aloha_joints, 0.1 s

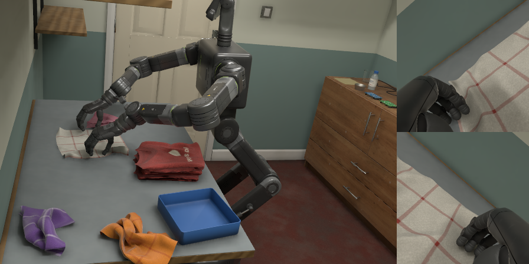R joints 71 14 -85 85 26 -63 70, 571 54 21, 16 10 -98, 96 22 18, 37, tips 15 20 124, 21 72 125, 4 72 125, -12 72 122, -28 73 109. L joints 80 59 -99 109 27 -51 81, 537 263 20, 19 -4 -98, -98 -6 -19, 36, tips 16 -21 124, 21 -71 125, 4 -72 125, -12 -72 121, -27 -74 109. Torso joints 274. Base. Camera 586 1742 784, -26 -88 -40, -96 23 13
[1.393, 1.033, -1.733, 1.896, 0.472, -0.885, 1.414, 0.37, 0.016, -0.021, 0.124, 0.021, -0.071, 0.125, 0.004, -0.072, 0.125, -0.012, -0.072, 0.121, -0.027, -0.074, 0.109, 1.234, 0.244, -1.477, 1.491, 0.456, -1.095, 1.221, 0.38, 0.015, 0.020, 0.124, 0.021, 0.072, 0.125, 0.004, 0.072, 0.125, -0.012, 0.072, 0.122, -0.028, 0.073, 0.109, 0.274, 0.000, 0.000, 0.000]

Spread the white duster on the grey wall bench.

[1.390, 1.034, -1.734, 1.891, 0.468, -0.881, 1.414, 0.35, 0.014, -0.024, 0.124, 0.021, -0.071, 0.125, 0.004, -0.072, 0.125, -0.012, -0.072, 0.121, -0.027, -0.075, 0.109, 1.234, 0.242, -1.478, 1.486, 0.449, -1.091, 1.222, 0.35, 0.016, 0.023, 0.124, 0.021, 0.072, 0.125, 0.004, 0.071, 0.126, -0.012, 0.072, 0.121, -0.028, 0.073, 0.109, 0.274, 0.000, 0.000, 0.000]
